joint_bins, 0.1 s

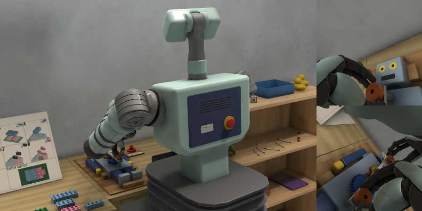R joints 67 8 -74 98 64 -117 128, 395 112 100, 0 0 -100, 100 10 0, 19, tips 13 23 104, 20 55 105, 6 56 105. L joints 49 16 -37 84 46 -122 114, 561 102 100, 0 0 -100, -86 -50 0, 32, tips 12 -17 104, 20 -61 105, 5 -61 105. Torso joints 302. Base. Camera -1023 862 754, 80 -54 -27, -56 -83 -2

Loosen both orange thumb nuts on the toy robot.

129 131 127 131 125 138 116 13 128 128 128 128 128 128 128 128 128 128 132 126 131 129 135 119 100 128 128 128 128 128 128 128 128 128 128 128 128 128
